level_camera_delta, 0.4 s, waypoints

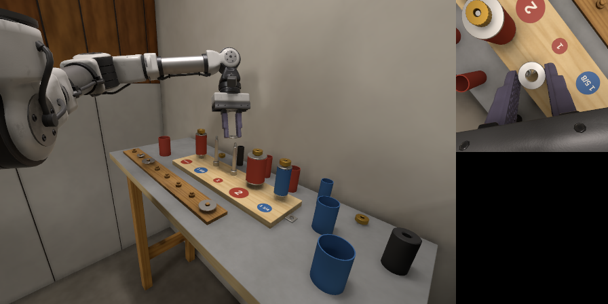R 21 172 619, 10 92 -37, -96 -1 -28, 29. Base. Camera 327, 2 35 94, 100 -4 0

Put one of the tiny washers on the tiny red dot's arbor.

R509510501500500500494
